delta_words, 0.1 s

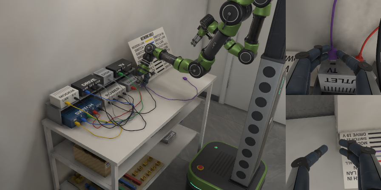R 406 794 2079, -36 90 26, -58 0 -82, 25, tips 0 -21 146, 12 20 146, -12 21 147. L 25 949 1718, -3 99 10, -65 5 -76, 12, tips 0 14 144, 12 -14 146, -12 -17 147. Base. Camera 1764, 2 51 86, 100 -3 0

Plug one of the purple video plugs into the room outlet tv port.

R right 0 tipaway 0 open 1t500500500i500500500m500500500 L left 5 away 2 tipaway 1 cw 4 close 12t500490496i500506498m500511497 B500500500
